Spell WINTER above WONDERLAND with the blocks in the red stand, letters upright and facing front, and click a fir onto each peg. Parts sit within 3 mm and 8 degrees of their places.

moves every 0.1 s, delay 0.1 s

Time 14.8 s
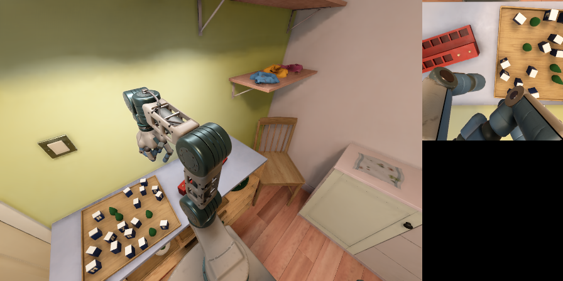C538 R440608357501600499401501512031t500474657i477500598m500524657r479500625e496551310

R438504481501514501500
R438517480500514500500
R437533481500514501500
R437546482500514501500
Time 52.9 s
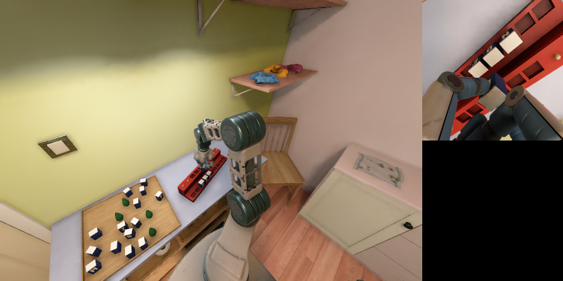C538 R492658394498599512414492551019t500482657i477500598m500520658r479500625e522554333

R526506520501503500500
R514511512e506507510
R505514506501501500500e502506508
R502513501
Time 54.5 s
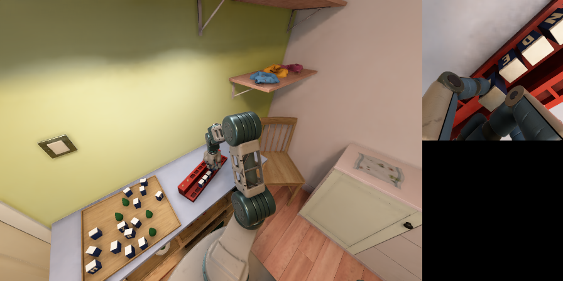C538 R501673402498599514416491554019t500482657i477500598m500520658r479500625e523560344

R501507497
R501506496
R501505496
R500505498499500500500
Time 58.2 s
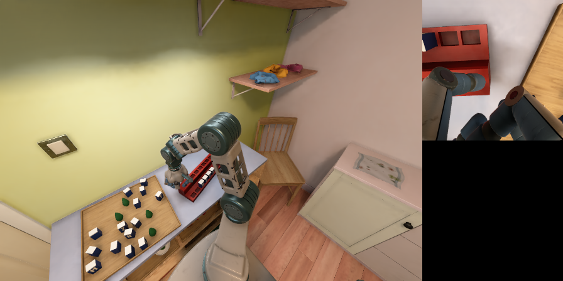C538 R453665361496600504402497480032t500474657i477500598m500524657r479500625e506555331

R449500458500477499500
R448500458500477499500
R449500457500477499500
R450500458500477499500
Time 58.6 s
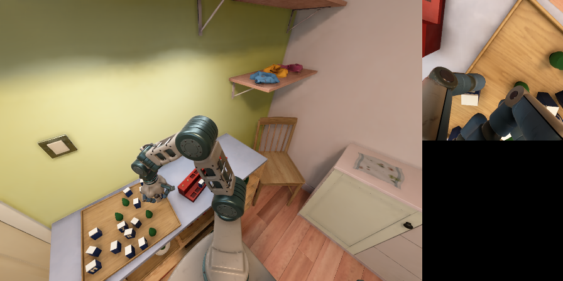C538 R432665343498600503414499449032t500474657i477500598m500524657r479500625e491556327

R450500458500477499500
R449500458499477499500
R449500458499476500500e460515486
R449500457499476500500
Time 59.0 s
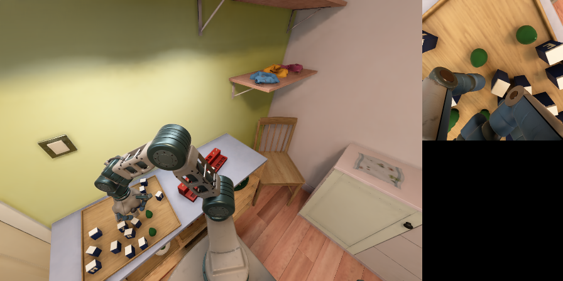C538 R410665325499600501436500423032t500474657i477500598m500524657r479500625e474560322

R450500457500477500500
R449500458500477500500
R451500459499478500500
R458500464499481500500
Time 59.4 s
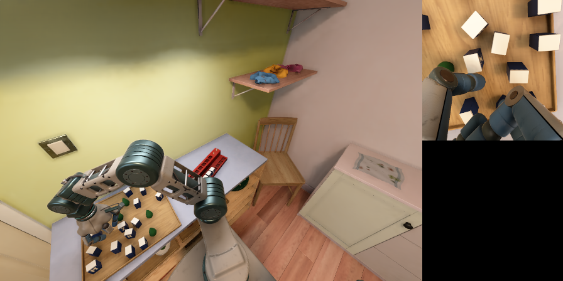C538 R389666307500600501467500406032t500474657i477500598m500524657r479500625e456567314

R465502471500484500500
R477506482500490501500
R489509491500495501500
R497507497
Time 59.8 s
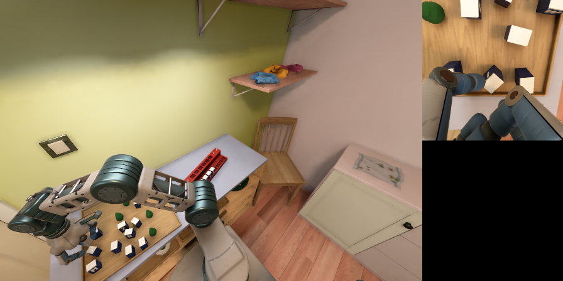C538 R376667296500600500486500401032t500474657i477500598m500524657r479500625e442573307

hold
hold
hold
hold
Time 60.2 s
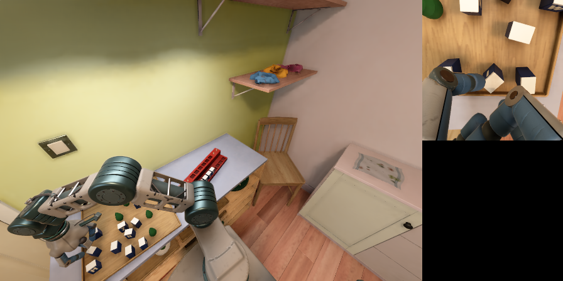C538 R375669296500600500487500401032t500474657i477500598m500524657r479500625e441574306

hold
R500504501
R500510501
R500519500
R499525500
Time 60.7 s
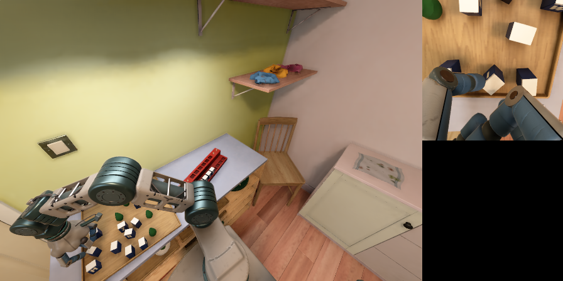C538 R375672296500600500487500401032t500474657i477500598m500524657r479500625e440576306

R500522500
R500514500
R500506500
hold
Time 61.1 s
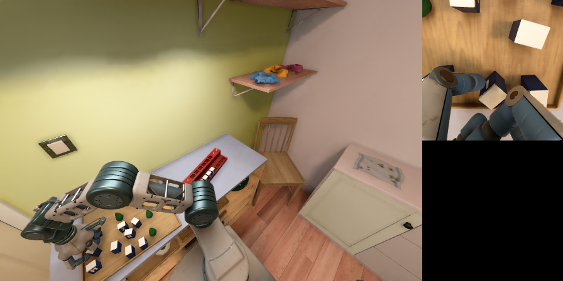C538 R375680296500600500487500401032t500474657i477500598m500524657r479500625e437579306

hold
hold
Rt500509500m500494500
hold
Rt500507500
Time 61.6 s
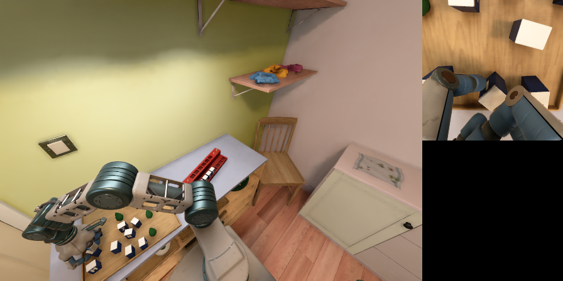C538 R375680296500600500487500401022t500480658i477500598m500521657r479500625e438579306

Rt500503500m500496500
Rt500504499m500494500
Rt500505498m500492499
Rt500506497m500490498
Rt500507496m500489496
Rt500508496m500489494
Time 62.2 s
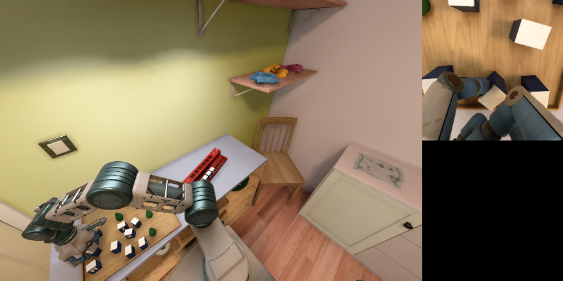C538 R375679296500600500487500401019t500481658i477500598m500519660r479500625e438579306

Rt500509495m500492495
hold
hold
R500496500
